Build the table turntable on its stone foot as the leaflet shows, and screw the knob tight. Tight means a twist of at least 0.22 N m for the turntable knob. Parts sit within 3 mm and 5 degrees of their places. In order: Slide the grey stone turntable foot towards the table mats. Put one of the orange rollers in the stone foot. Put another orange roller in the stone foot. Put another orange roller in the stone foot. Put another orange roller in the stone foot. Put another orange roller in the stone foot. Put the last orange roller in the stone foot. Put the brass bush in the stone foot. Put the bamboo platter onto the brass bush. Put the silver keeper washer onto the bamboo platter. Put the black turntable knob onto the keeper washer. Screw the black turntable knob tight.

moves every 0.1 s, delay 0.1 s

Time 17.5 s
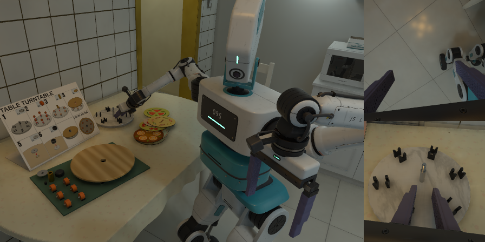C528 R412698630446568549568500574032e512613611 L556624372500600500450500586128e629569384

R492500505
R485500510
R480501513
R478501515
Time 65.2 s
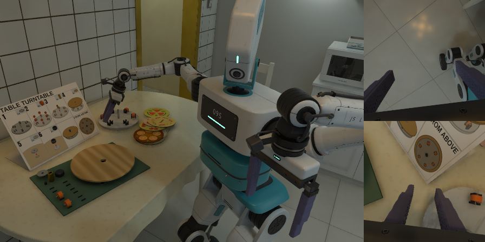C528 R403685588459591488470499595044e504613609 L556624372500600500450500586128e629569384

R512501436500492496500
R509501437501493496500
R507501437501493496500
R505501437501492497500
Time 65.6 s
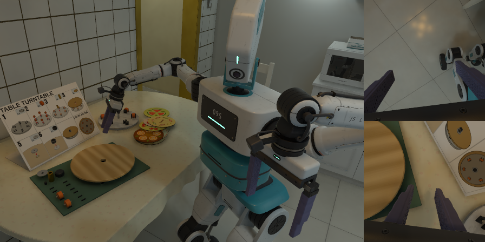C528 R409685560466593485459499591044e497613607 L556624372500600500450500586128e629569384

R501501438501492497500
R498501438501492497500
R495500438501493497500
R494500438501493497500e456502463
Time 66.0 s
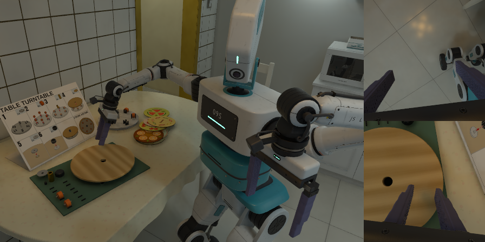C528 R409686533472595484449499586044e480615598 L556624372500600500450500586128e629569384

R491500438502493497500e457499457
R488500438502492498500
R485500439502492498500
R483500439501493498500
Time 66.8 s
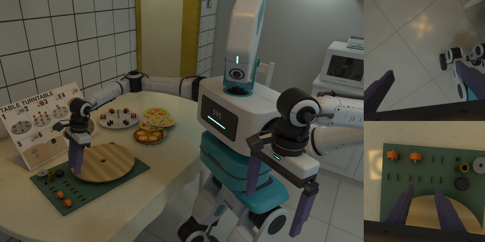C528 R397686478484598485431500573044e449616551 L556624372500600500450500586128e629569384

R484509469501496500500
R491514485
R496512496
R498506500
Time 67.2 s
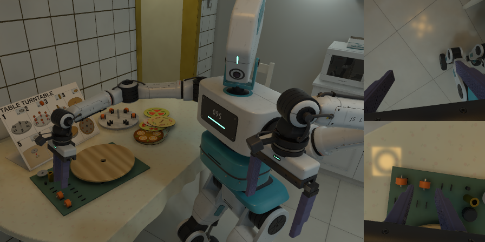C528 R391690463487598486427500568044e448618530 L556624371500600500450500586128e629569384

hold
hold
hold
R499502499
R499505499
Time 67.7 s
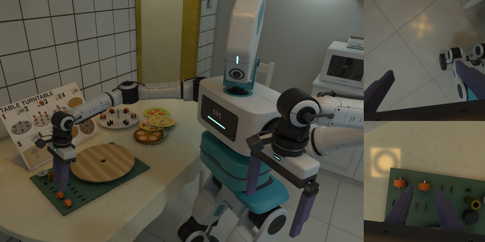C528 R390691463487598486427500568044e448619530 L556624372500600500450500586128e629569384

R499512498
R497518498
R497521497
R497519497
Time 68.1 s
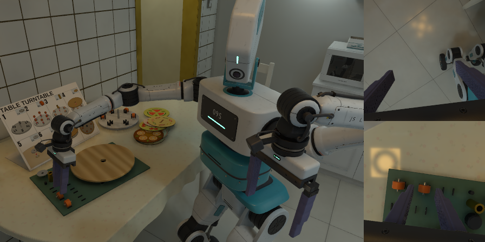C528 R389696462487598486427500568044e448621528 L556624372500600500450500586128e629570384

R498513498
R499507499
hold
R500501500
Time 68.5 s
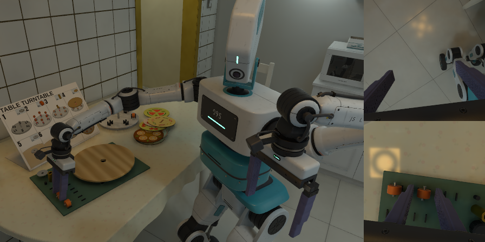C528 R388702462487598486427500568044e449624525 L556624372500600500450500586128e629570384

hold
R500500500500500500474
hold
hold
hold
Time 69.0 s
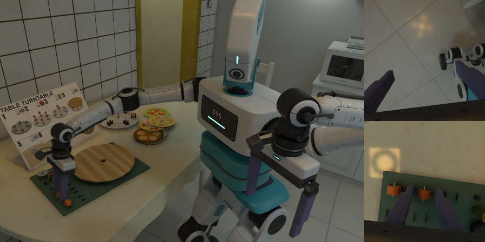C528 R388702462486598486427500568042e449625525 L556624372500600500450500586128e629570384

hold
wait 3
R500496500
R500490501
R501477504500501500500
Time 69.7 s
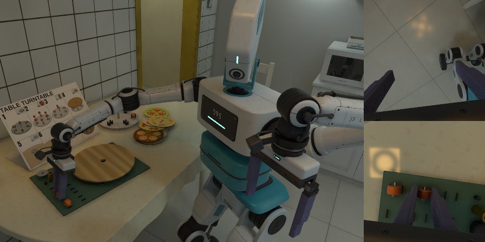C528 R388702462486598486427500568027e448624525 L556624372500600500450500586128e629570384

R502466510500504500500
R506464527500509500500
R511470544500514499500
R514482557500518499500
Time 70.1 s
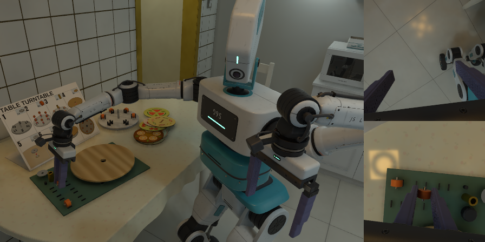C528 R390689467485598487432499573027e447618535 L556624371500600500450500586128e629569384

R515493563500520499500e511492561
R516499565500521499500e516494558
R516500566500521498500
R516501566500521498500
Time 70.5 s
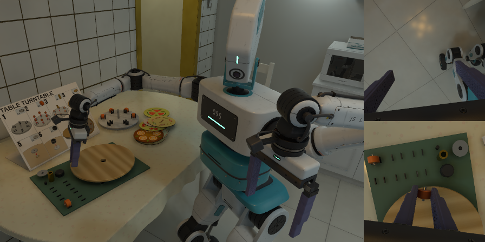C528 R396684493481598491456500590027e452614561 L556624372500600500450500586128e629569384

R516501566501521499500
R516501566501521499500
R516501566500522499500
R517501565500522499500
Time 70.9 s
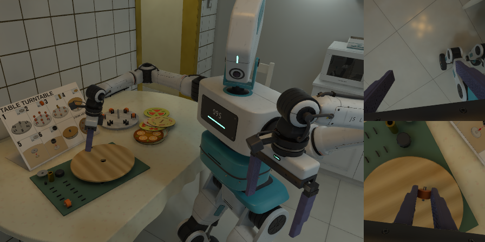C528 R403684522480598497486500599027e464614583 L556624372500600500450500586128e629569384

R517501565501521499500
R516500565501520500500
R516500565501521500500
R517500565500521499500
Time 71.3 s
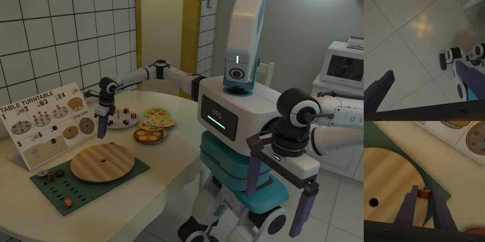C528 R410684551480598503518500598027e480614598 L556624372500600500450500586128e629569384

R516500565500521499500e536501520
R516500565501521500500e534502516
R517500564501521500500e531502513
R517500564501521500500e529501511
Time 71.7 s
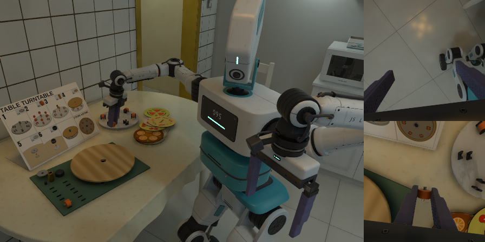C528 R418684580483598509549500587027e497614607 L556624372500600500450500586128e629570384

R516501563500520500500e525500508
R514503554500517500500e518500505
R511505541501513500500e512500504
R506510524501508500500e505500502
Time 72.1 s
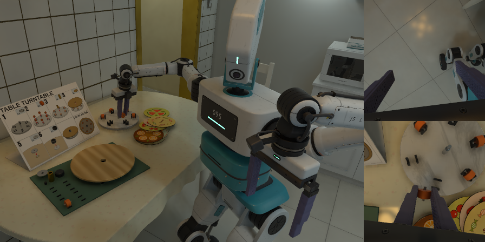C528 R425685606486598513572501569027e508614610 L556624372500600500450500586128e629570384

R502513510e500501500
R500509503501501500500
R500503500
hold
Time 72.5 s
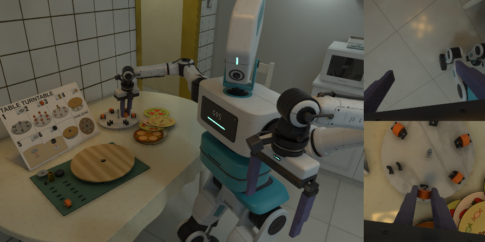C528 R426689613487598515577500563027e509615611 L556624372500600500450500586128e629570384

hold
hold
R500501499
R500503499
R500507500
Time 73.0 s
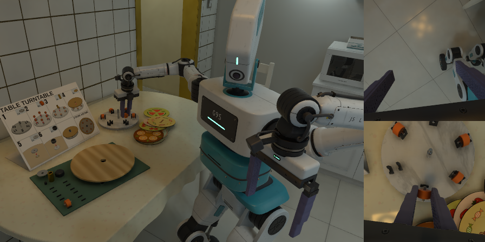C528 R426689613487598516577500563027e509615611 L556624372500600500450500586128e629570384

R500511500
R500514500
R500515500
R500514500
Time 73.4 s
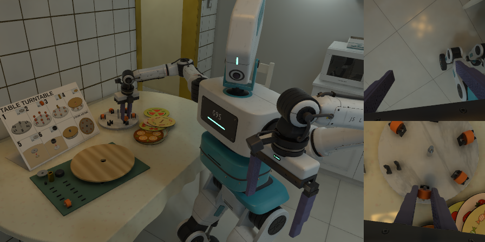C528 R426694613487598516577500563027e508614610 L556624372500600500450500586128e629570384

R500512500
R500508500
R500504500500500500517
R500502500
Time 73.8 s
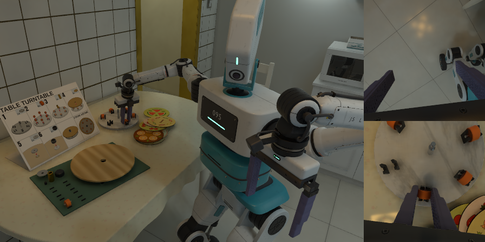C528 R426699613487598516577500563027e507614610 L556624372500600500450500586128e629570384

hold
hold
hold
hold
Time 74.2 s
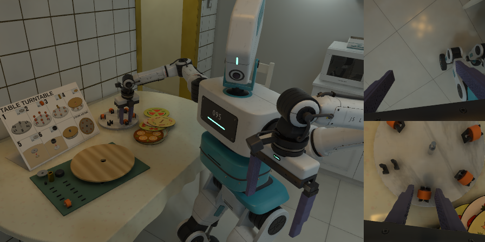C528 R426699613487598516577500564044e507614610 L556624372500600500450500586128e629570384

R500495500
R500489500
R500479497500499500500
R499471491500497500500e504502501 Le500500499
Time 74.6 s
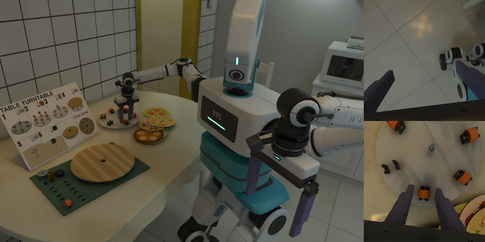C528 R426696612487598516577500564044e508614610 L556624372500600500450500586128e629570384

R496474474500492500500e499503499
R492483458500487500500e491501498
R490492445500483500500e483499496
R489498437500481500500e478500494
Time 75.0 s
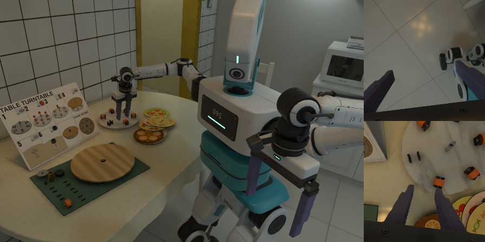C528 R424686599485598514567500574044e507615610 L556624372500600500450500586128e629569383

R489500434500480499500
R489500434499480499500
R489500434499480500500
R489500434499479500500
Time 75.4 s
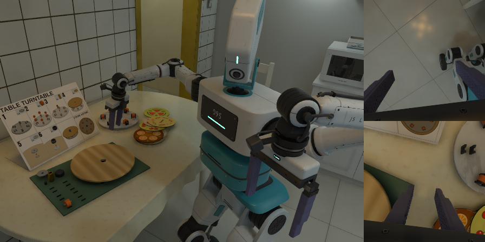C528 R419686570482598509542500591044e495614606 L556624372500600500450500586128e629570384

R489500434499479500500
R490500434500480500500
R490500434500480500500
R489500434499479500500e462499468
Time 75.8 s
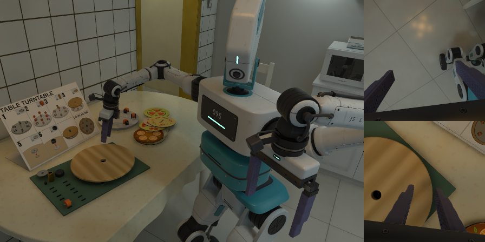C528 R414686541480598503511499599044e479614597 L556624372500600500450500586128e629570384

R489500434499479500500e464497465
R490500434499480501500e466498461
R490500434499480501500e469500458
R490499435499480500500e471500454
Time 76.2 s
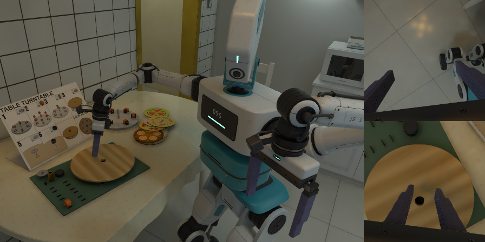C528 R410686511481598496480500598044e463614581 L556624372500600500450500586128e629569383

R490499434500480500500
R490500434499480501500
R490500434499479501500
R490500435499480500500
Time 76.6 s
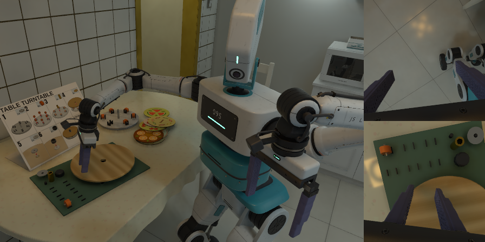C528 R405686482483598491451500587044e451614559 L556624372500600500450500586128e629570384

R491500438500481500500
R492501445500483501500
R494507461499488501500
R496514478499493501500
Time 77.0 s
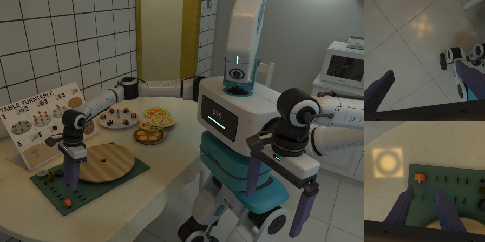C528 R402686456487598487429500570044e447616533 L556624371500600500450500586128e629570384

R497513492499497501500
R498507498
hold
hold
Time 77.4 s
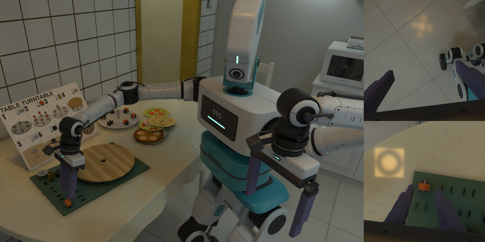C528 R401691453487598485426500567044e448618527 L556624372500600500450500586128e629570384

hold
R500503500
R499506500
R498512499500501500500
R497517498
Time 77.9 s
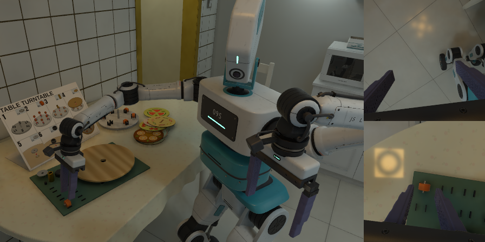C528 R401692453487598485426500567044e448619527 L556624372500600500450500586128e629570383

R497521497
R497520497
R498514498
R499507499
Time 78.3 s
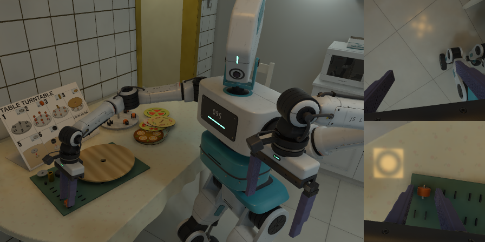C528 R400700452487598485427500568044e449623524 L556624372500600500450500586128e629570383

hold
hold
R500500500500500500474
hold
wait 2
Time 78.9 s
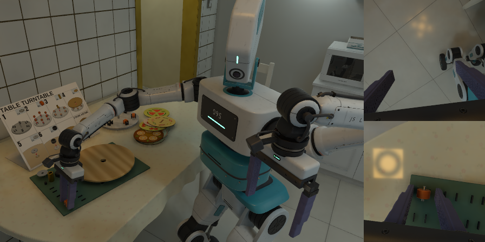C528 R399702451487598485427500568044e449624524 L556624372500600500450500586128e629570383

hold
hold
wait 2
R500496500
R500490501
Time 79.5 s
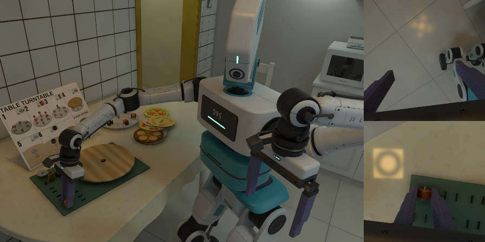C528 R399702451487598485427500568027e449624524 L556624372500600500450500586128e629570383

R500477504
R500466510
R501464527500498500500
R502470545500496499500
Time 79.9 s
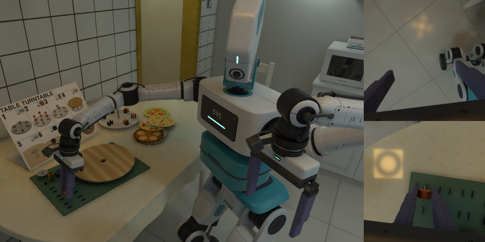C528 R400691455486598485426500568027e448620527 L556624371500600500450500586128e629570383

R502482557500496499500e502487555
R502492563500496499500
R503499566501495499500
R503501567501495499500
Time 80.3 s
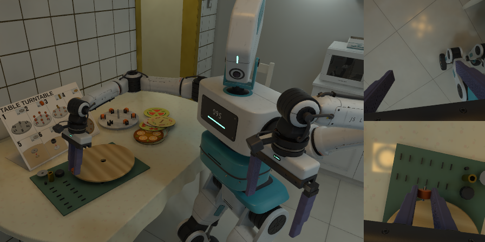C528 R400684480487598484422500563027e449614551 L556624372500600500450500586128e629570383

R503501567500495499500
R502500566500495499500
R502500565501496500500
R503501565501496500500
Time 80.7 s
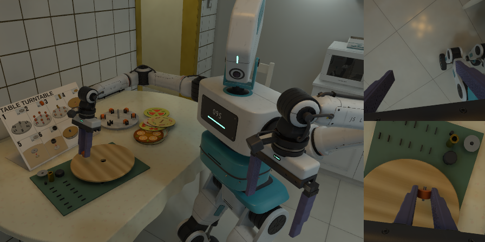C528 R401684509488598483418500557027e458615574 L556624372500600500450500586128e629570383

R503501566500495499500
R502500566500495499500
R501500565501496500500
R502500565501496500500
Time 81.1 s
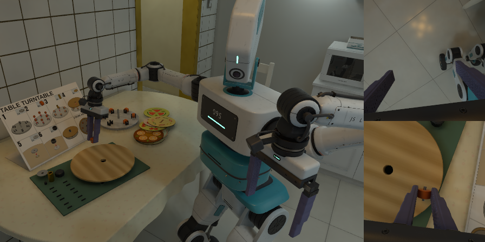C528 R402684538490598482414500551027e471615590 L556624372500600500450500586128e629570383

R502500566501495500500
R502500566500495500500
R502500565500495500500
R502500565501495500500
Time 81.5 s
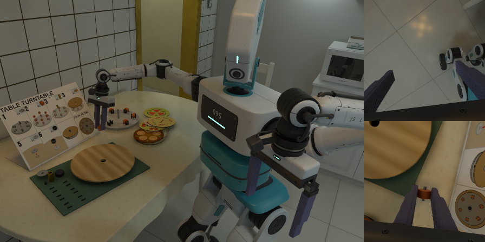C528 R403684567491598482411500545027e481614599 L556624372500600500450500586128e629570383

R502500565501495500500
R502501564501496500500
R502502559501496500500
R502503550501496500500
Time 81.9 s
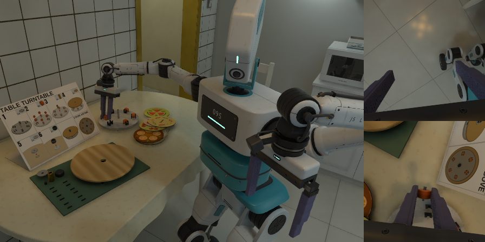C528 R405684596493598481408500538027e484614601 L556624372500600500450500586128e629570383

R501509532
R500514515
R499512505
hold
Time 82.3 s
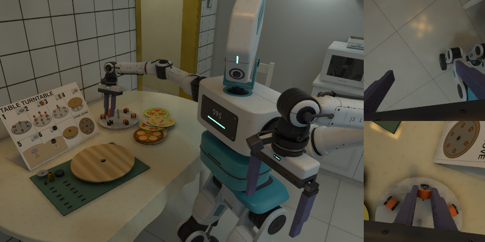C528 R405688608493598481407500536027e481614599 L556624372500600500450500586128e629570383

R500501499
hold
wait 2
R500501500
R499503500
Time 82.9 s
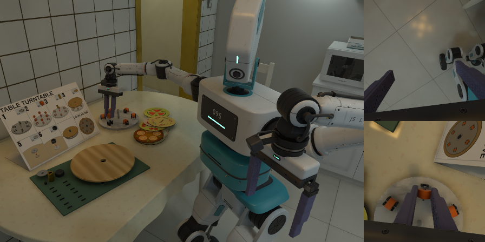C528 R405689608493598482407500536027e481615599 L556624372500600500450500586128e629570383

R499507500
R500511500
R501514500
R500515500
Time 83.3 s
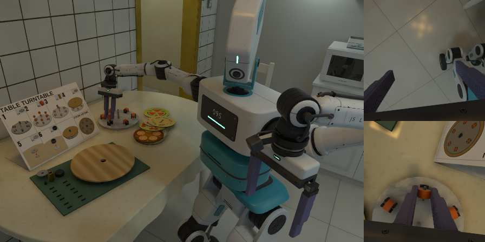C528 R405692608493598482407500536027e481615598 L556624372500600500450500586128e629570383

R500514500
R500512500
R500509500
R499504500500499500517
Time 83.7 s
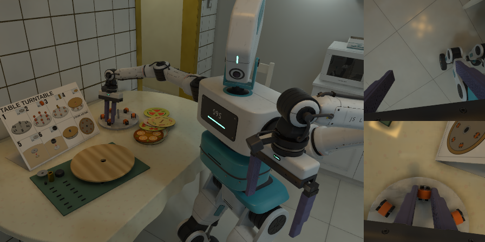C528 R405698608493598482407500536027e480616597 L556624372500600500450500586128e629570383

R500501500
hold
hold
hold
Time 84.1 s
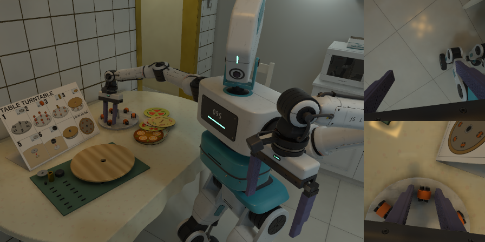C528 R405699607493598481406500535044e479617597 L556624372500600500450500586128e629570383

hold
hold
R500496500
R500489500
